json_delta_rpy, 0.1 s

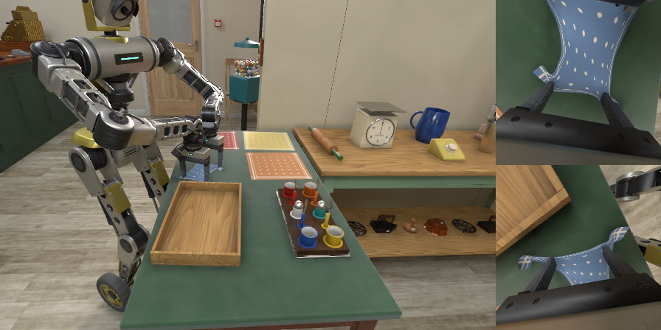R 342 24 13, 0 1 -100, -99 -14 0, 87. L 320 157 13, 0 -1 -100, -100 -5 0, 88. Base. Camera 909 -700 543, -38 80 -46, 89 45 4

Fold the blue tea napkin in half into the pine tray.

{"right": {"position": {"x": -0.1, "y": -0.9, "z": 0.0}, "rotation": {"roll": 0.0, "pitch": 0.0, "yaw": 0.3}, "grip": 0.80}, "left": {"position": {"x": 0.1, "y": 1.1, "z": 0.0}, "rotation": {"roll": -0.1, "pitch": 0.0, "yaw": 0.8}, "grip": 0.82}}
